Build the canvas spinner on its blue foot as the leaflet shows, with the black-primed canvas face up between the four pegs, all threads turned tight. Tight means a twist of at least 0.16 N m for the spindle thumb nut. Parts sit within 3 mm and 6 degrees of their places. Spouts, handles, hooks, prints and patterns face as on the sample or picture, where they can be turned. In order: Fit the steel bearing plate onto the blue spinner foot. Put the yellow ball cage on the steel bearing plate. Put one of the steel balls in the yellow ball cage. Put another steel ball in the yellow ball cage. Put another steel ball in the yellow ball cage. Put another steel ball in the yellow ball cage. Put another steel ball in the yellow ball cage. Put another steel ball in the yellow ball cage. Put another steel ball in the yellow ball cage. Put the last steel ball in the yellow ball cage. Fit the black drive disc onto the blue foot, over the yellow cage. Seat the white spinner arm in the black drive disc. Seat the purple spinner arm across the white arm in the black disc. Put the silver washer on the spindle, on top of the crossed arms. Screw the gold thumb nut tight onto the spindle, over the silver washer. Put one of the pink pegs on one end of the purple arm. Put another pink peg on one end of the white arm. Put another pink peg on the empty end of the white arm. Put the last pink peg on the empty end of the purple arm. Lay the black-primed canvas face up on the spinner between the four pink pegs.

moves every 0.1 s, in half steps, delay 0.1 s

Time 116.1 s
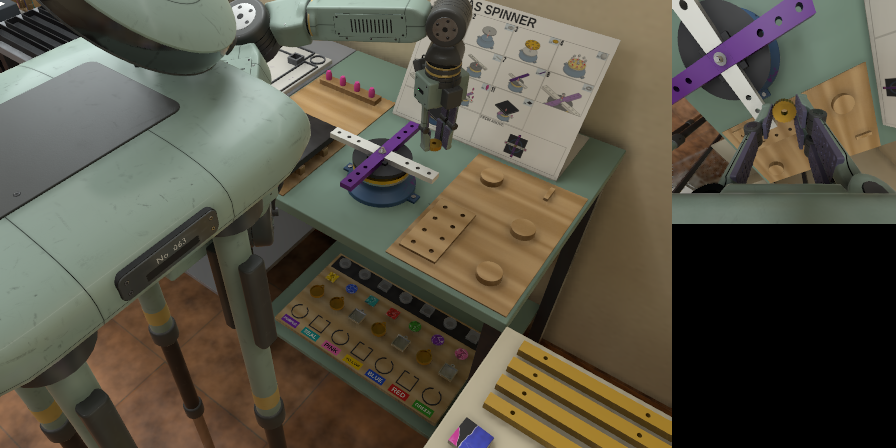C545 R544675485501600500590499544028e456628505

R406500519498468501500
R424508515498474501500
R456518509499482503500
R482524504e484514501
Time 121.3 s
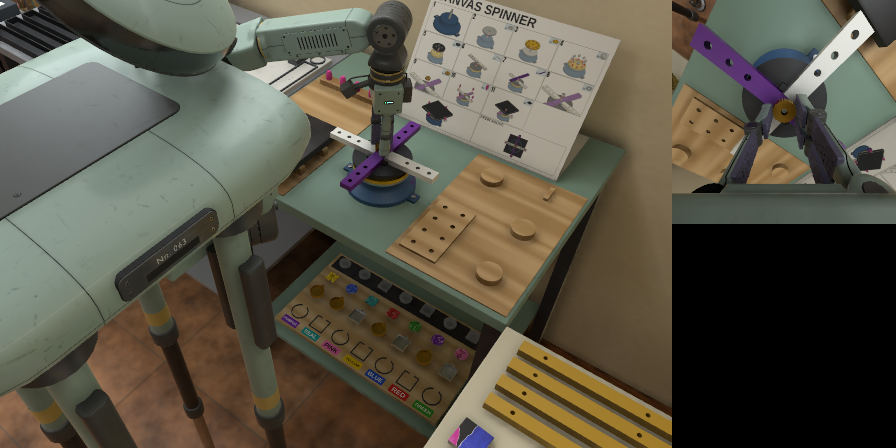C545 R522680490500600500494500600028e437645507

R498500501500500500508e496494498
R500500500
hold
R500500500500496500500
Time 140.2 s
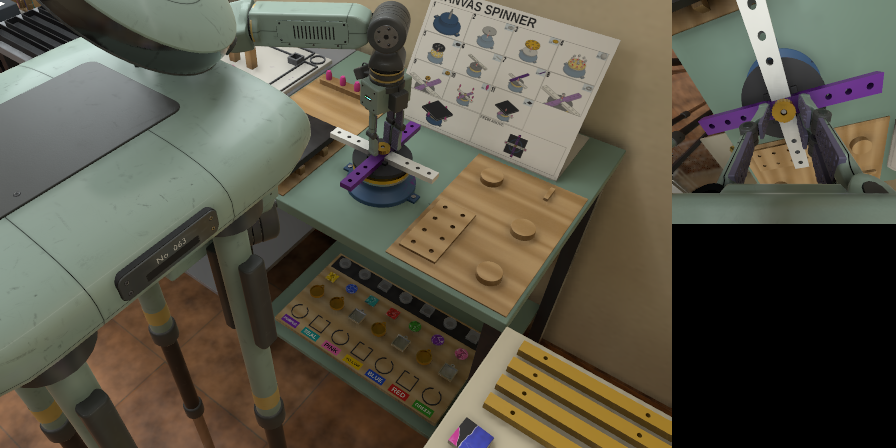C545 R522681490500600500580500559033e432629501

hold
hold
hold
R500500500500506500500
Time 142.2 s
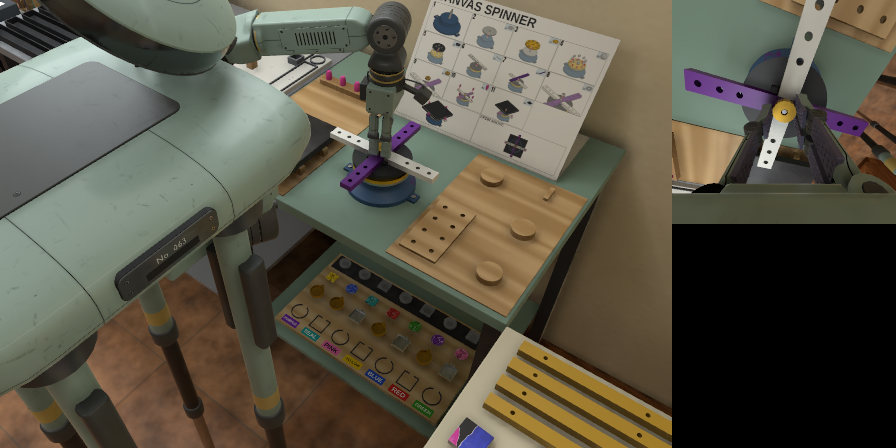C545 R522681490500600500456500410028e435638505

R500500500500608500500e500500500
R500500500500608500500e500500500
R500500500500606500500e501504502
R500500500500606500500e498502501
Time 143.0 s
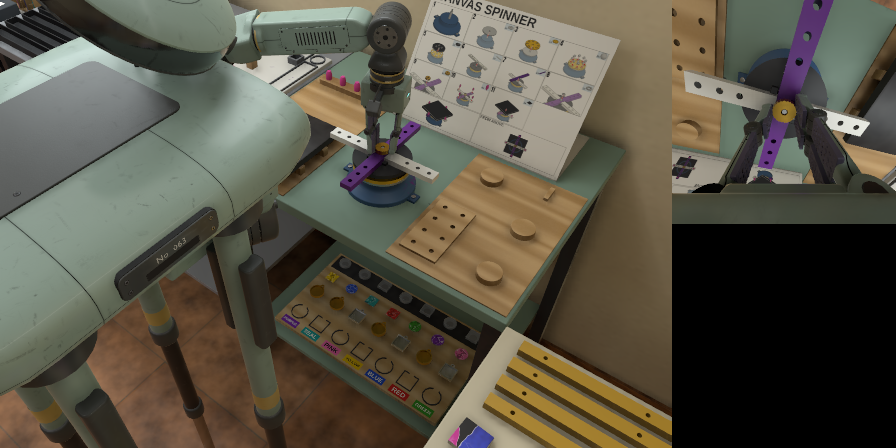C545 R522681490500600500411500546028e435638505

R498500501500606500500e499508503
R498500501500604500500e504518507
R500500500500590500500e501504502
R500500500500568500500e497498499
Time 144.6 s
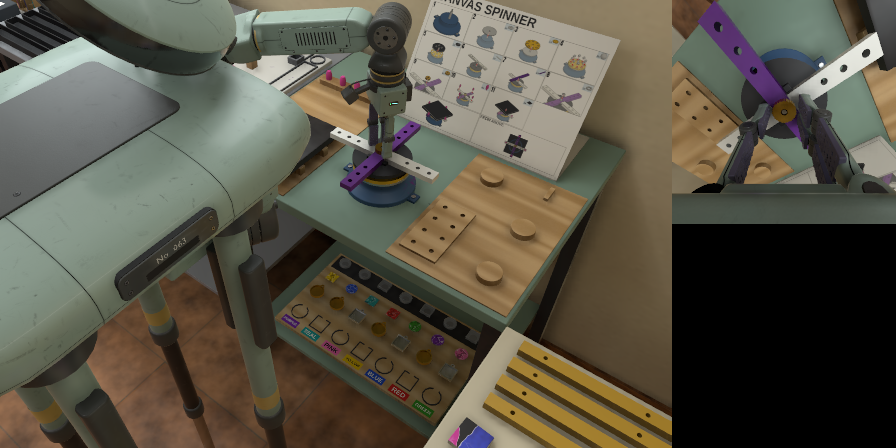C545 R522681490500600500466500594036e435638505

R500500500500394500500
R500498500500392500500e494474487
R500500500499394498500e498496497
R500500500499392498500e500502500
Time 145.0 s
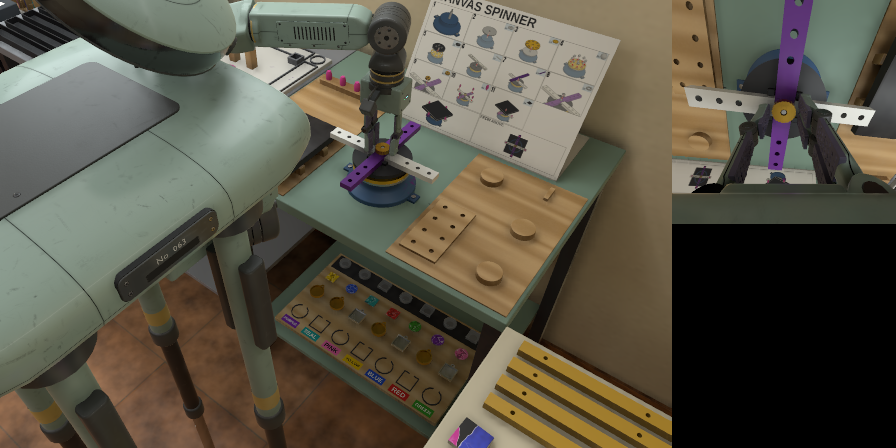C545 R522681490500600500409500541036e433629501

R500500500500394500500e501504502
R500500500500392500500e502498499
R500500500500392500500e501504502
R500500500500392500500e500500500
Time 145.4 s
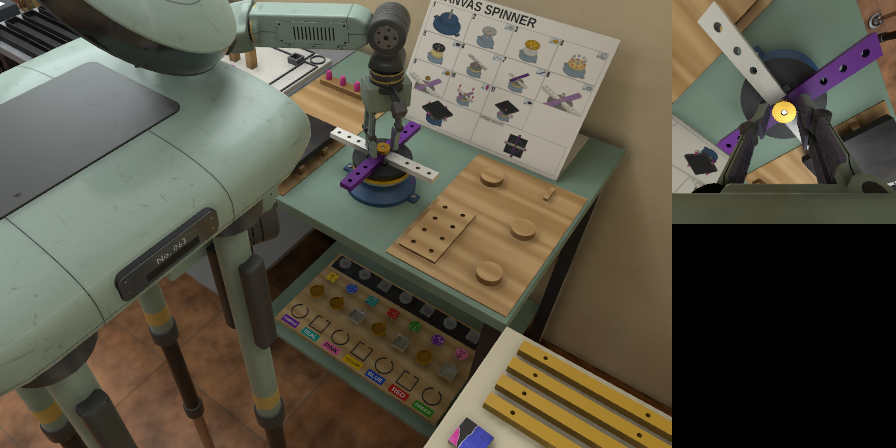C545 R522681490500600500407500463036e432630501

R500500500500392500500e501502502
R500500500498394501500e499504503
R500500500500394500500e500500500
R500500500500392500500e501504502
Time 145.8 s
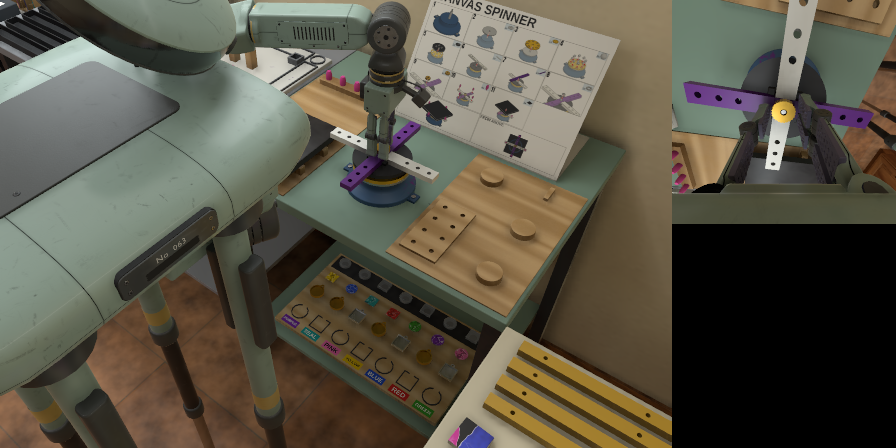C545 R522681490500600499462499408036e433630501

R500500500500392500500e500500500
R500500500500392500500e500500500
R500500500500392500500e501504502
R500500500500392500500e499498498
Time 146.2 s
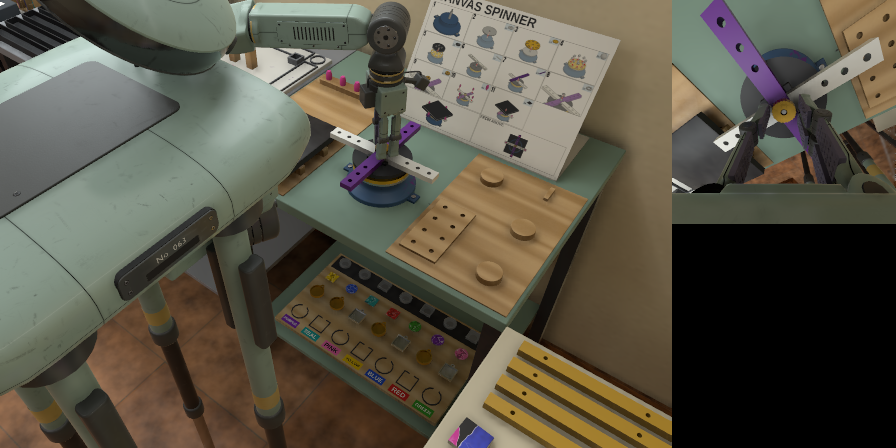C545 R522681490500600500541500409036e433630501

R500500500500394500500e501494497
R500500500498394501500e500492496
R500500500498392501500e501502502
R500500500501392502500e500500500
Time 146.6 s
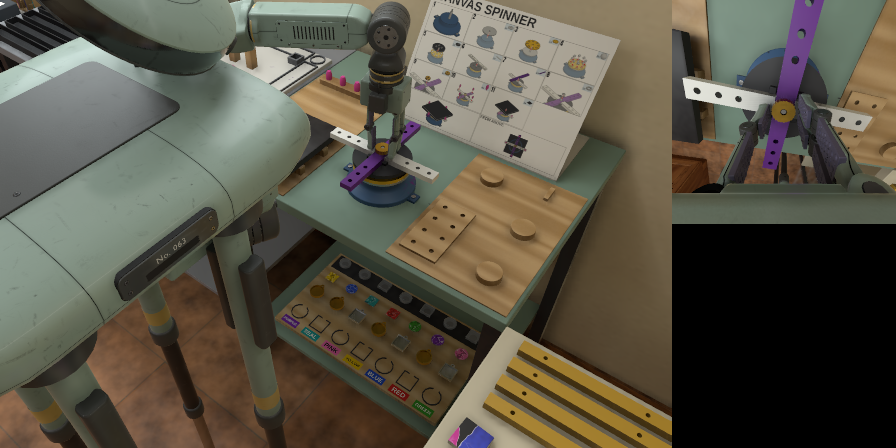C545 R522681490500600499594500467036e432629501

R500500500501394502500e500500500
R500500500500396500500e499506503
R500498500500410500500e499504503
R500500500500430500500
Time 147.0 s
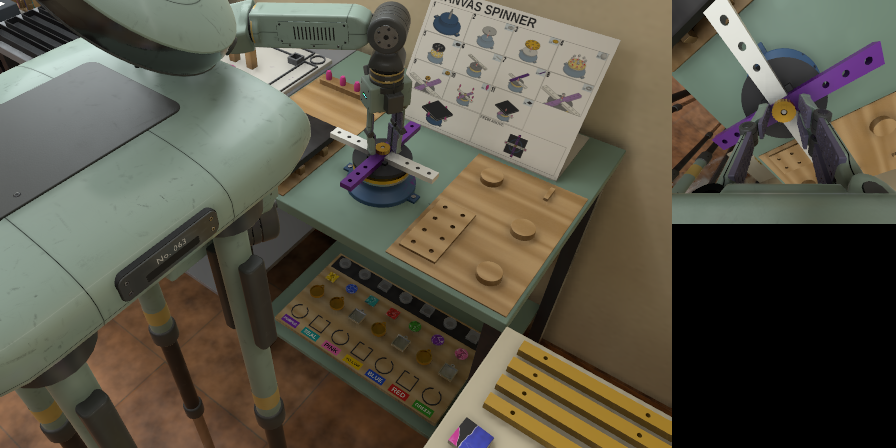C545 R522681490500600499590500543036e433630501

R500500500500462500500
R500500500500486500500
hold
hold
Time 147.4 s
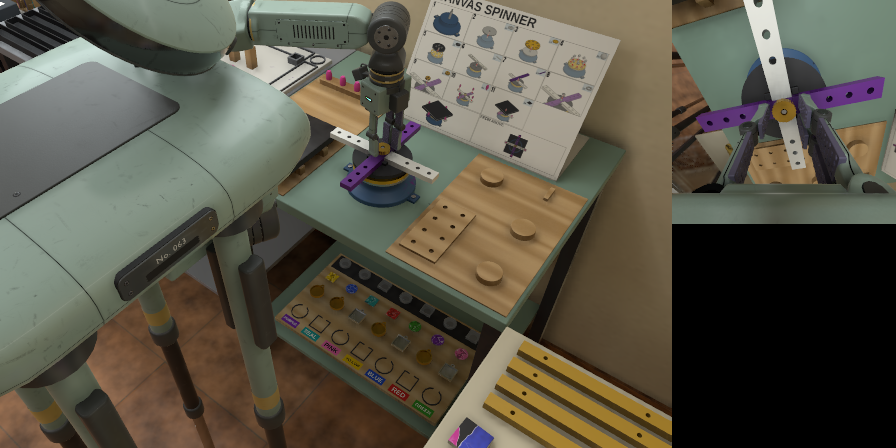C545 R522681490500600500577500564036e432628500

R500500500500502500482
hold
R500500500500500500500
hold
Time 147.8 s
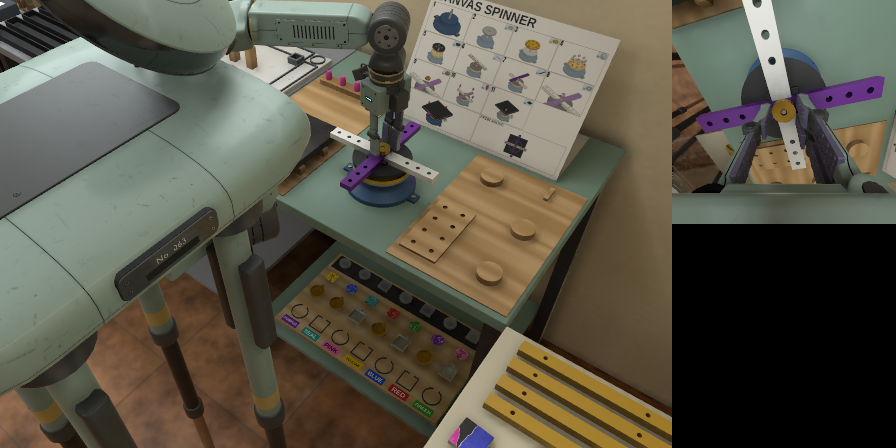C545 R522681490500600499578500563029e432628500

hold
hold
R500500500500504500500
R500500500500526500500e504520510
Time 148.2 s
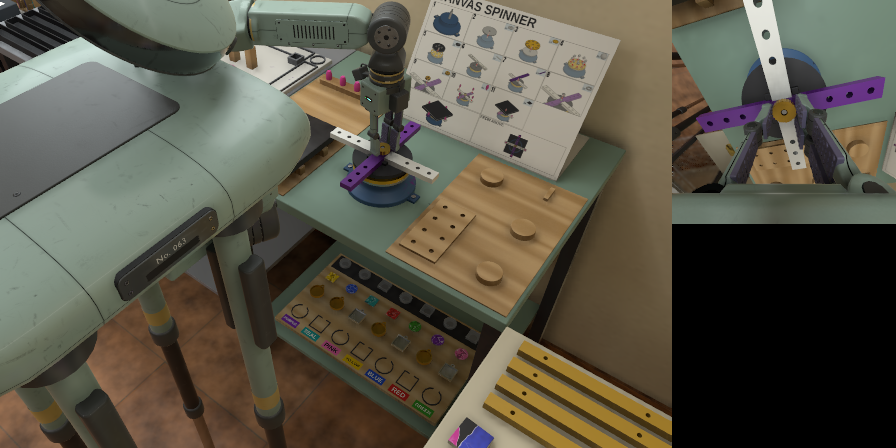C545 R522681490500600499578500563028e432628500

R500500500500554500500
R500500500500580500500
R500500500500598500500
R500500500499606498500e506530513
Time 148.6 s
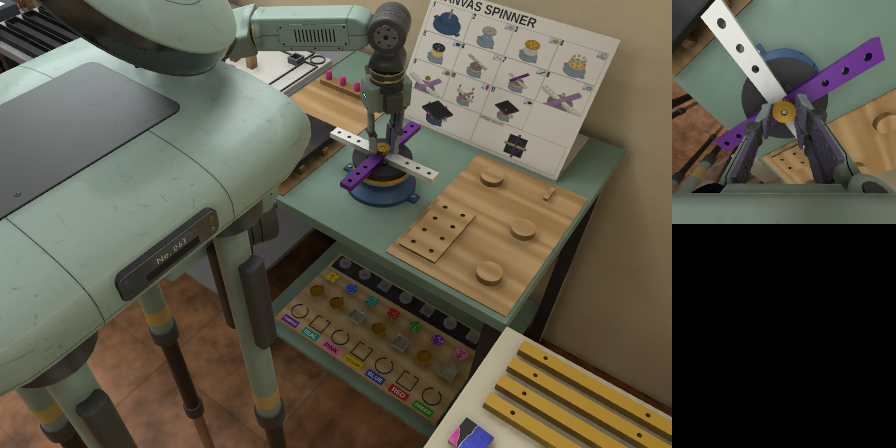C545 R522681490500600500598500521028e433634503

R500500500499606498500e504516507
R500500500500608500500e499506503
R500500500499608498500e501506502
R500500500499606498500e500502500
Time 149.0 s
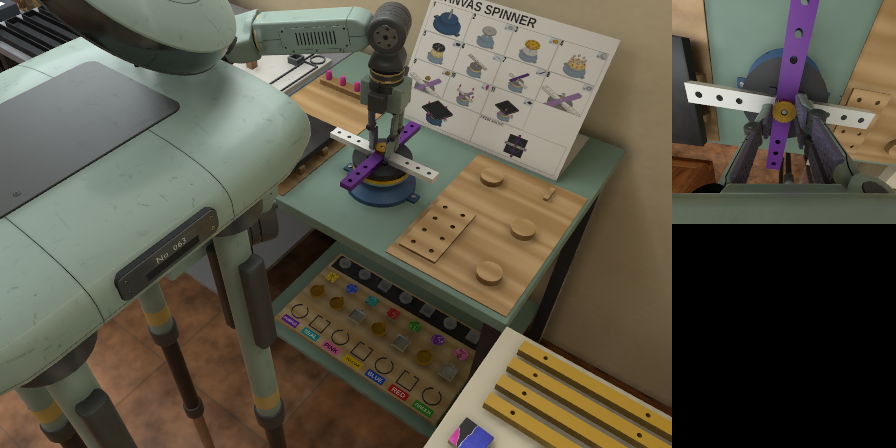C545 R522681490500600500583500444028e435638505

R500500500499606498500e503504501
R500500500499608498500e496496498
R500500500499608498500e501506502
R500500500499608498500e500502500
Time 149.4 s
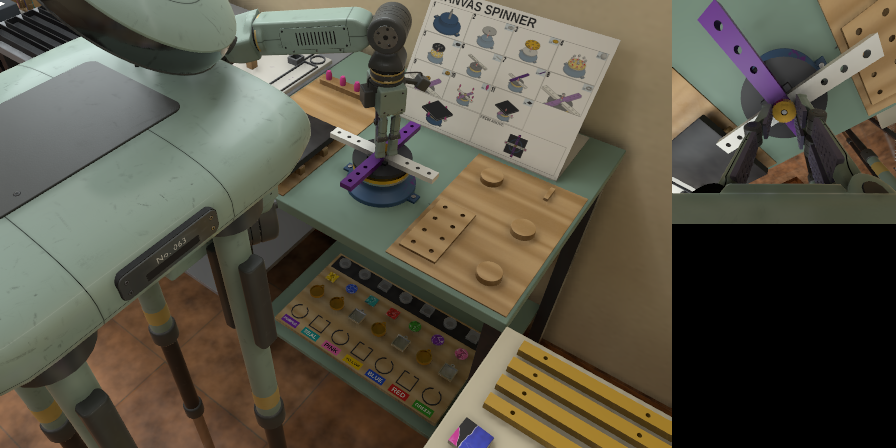C545 R522681490500600500517500401028e435638505

R500500500500606500500e497500499
R500500500500608500500e499496498
R500500500500610500500e501504502
R500500500500606500500e498502501
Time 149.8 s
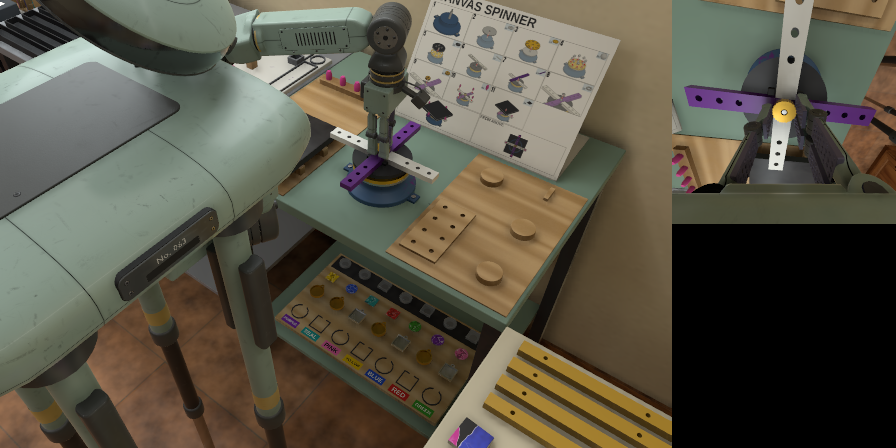C545 R522681490500600500440500420028e435638505

R500500500500606500500e498492497
R500500500500608500500e497500499
R500500500500606500500e500500500
R500500500500606500500e501504502
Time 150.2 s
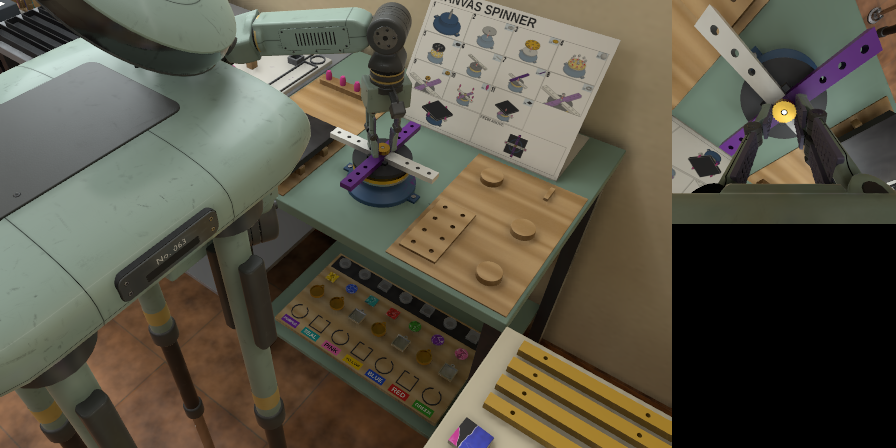C545 R522681490500600500401500487028e435638505

R500500500500606500500e494496499
R500500500500608500500e501504502
R500500500500610500500e500500500
R500500500500610500500e502510503
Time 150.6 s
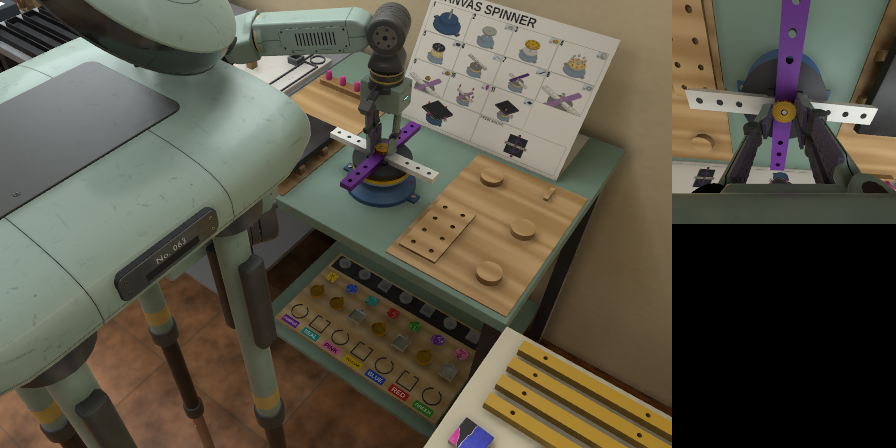C545 R522681490500600500421500562029e434638505

R500500500500606500500
R498500501500592500500e504518507
R500500500500570500500e496492498
R500500500500540500500
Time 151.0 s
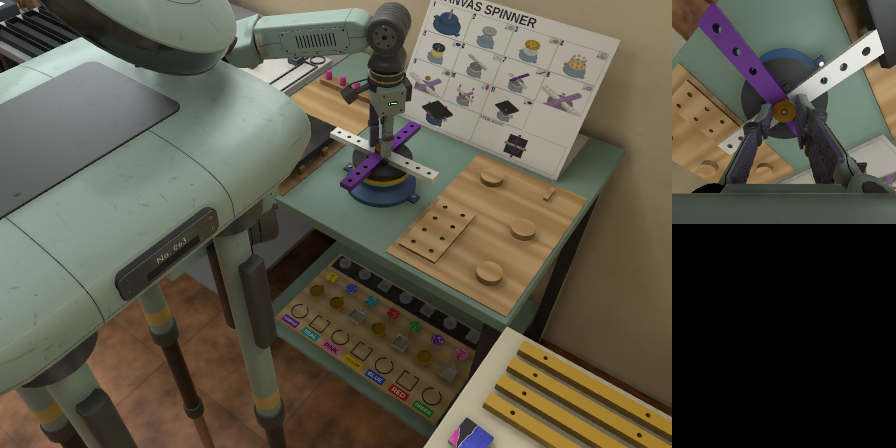C545 R522681490500600499481501598029e435642506

hold
hold
R500500500500502500510
R500500500500502500508
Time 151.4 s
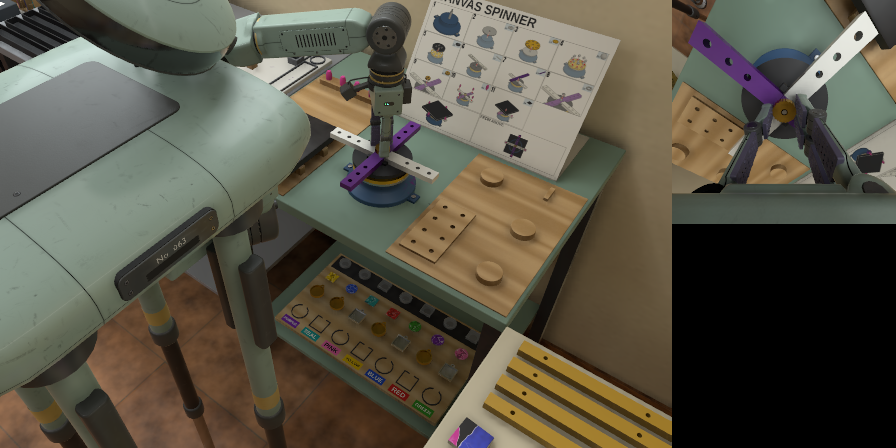C545 R522681490500600499492501600028e435641506

hold
hold
hold
hold
R500478500
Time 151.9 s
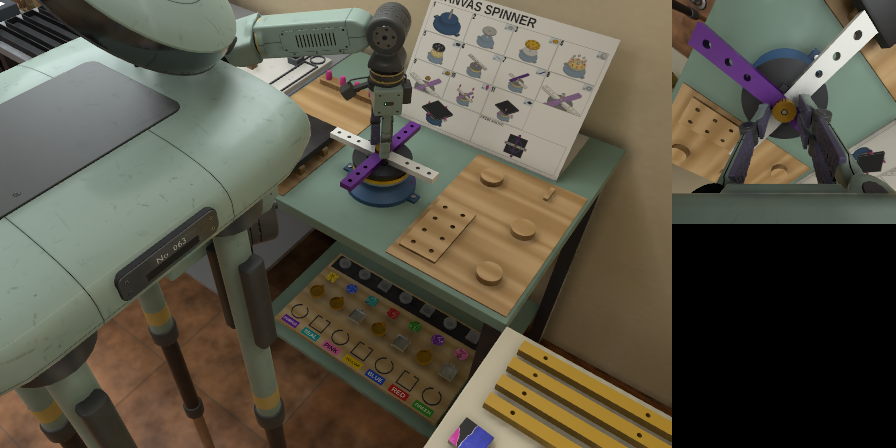C545 R522681490500600499493501600036e435641506

R499458503500498500487
R499458510500488500500
R499470522500476500500
R500484533500468500500
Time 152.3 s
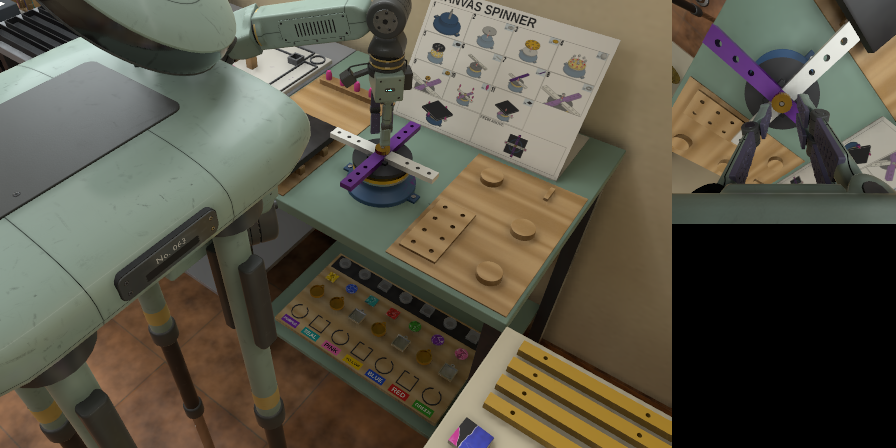C545 R522674491500600499486501599029e436638505

R499492540500464500500e492480491
R497498544500462500500
R497500544500462500500
R499502543500464500500
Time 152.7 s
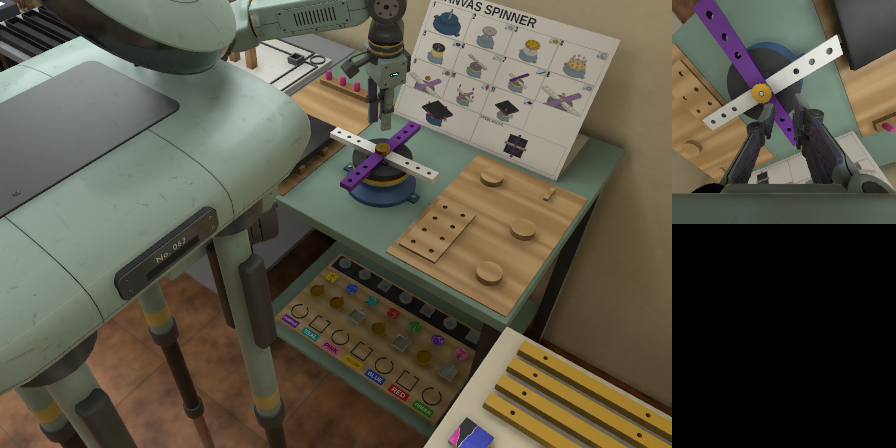C545 R521672500500600499460501592023e434634503

R499502543501464502500
R499504543501464502500
R499504543502464499500
R499504543502462499500
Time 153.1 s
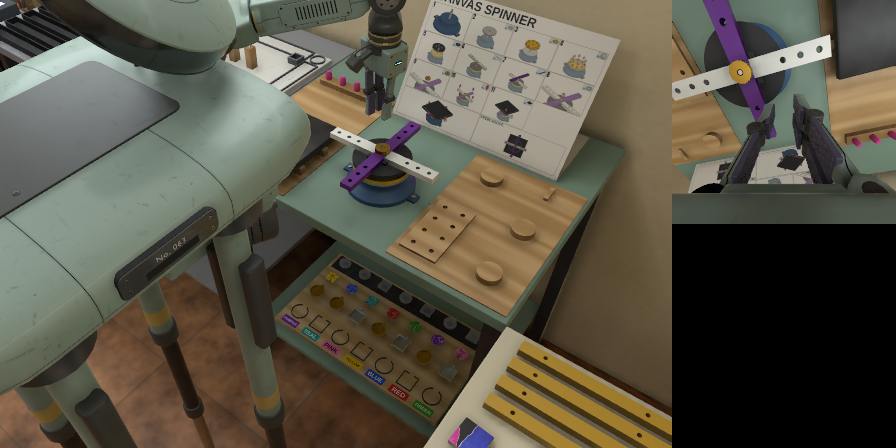C545 R521673509500600499437501578023e434632503

R499504543500462500500
R499506543500464500500
R499508543502464499500
R498508542502464499500
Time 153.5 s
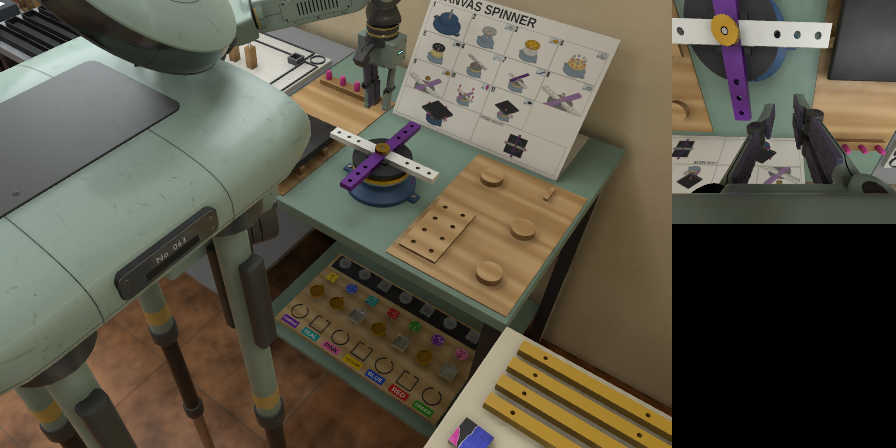C545 R521674519500600499418501557023e434631502

R499506543500462500500
R499506543501464502500
R499508543501464502500e511490498
R499508540502464499500
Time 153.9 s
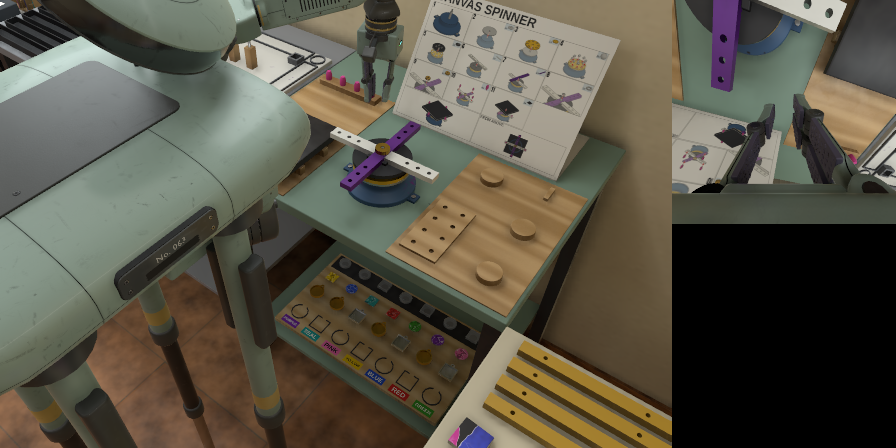C545 R521675528500600499405500532023e436631503

R499508540502464499500
R499510543500462500500
R499510543500464500500
R498510542502464499500
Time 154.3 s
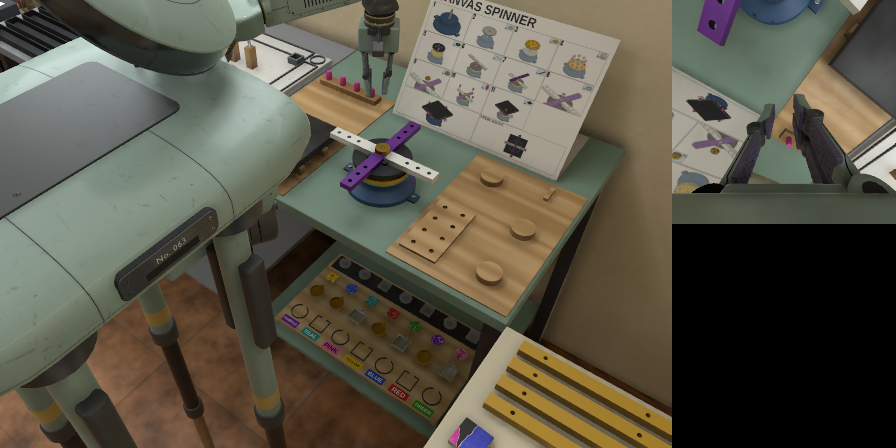C545 R521677538500600499400500504023e438630503

R498510542502462499500
R499510543500462500500
R500512542501464502500
R499512540501464502500
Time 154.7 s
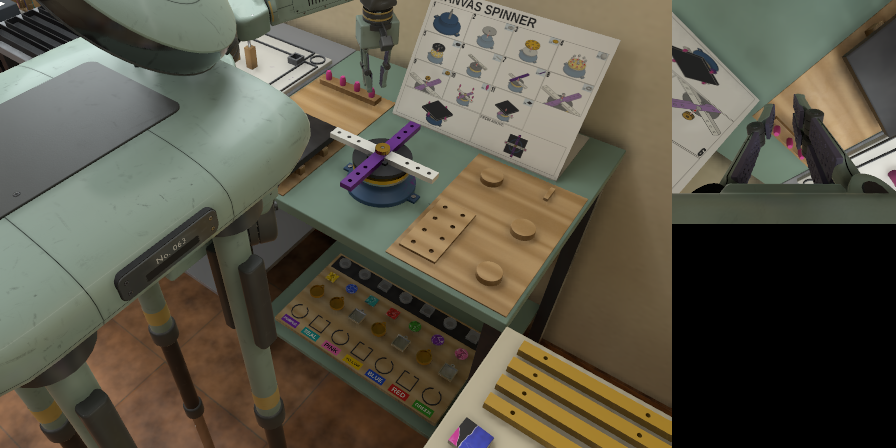C545 R520680547500600499403500476023e441631504

R498512542502464499500
R498514542502464499500
R498514539500464500500
R500514538500464500500
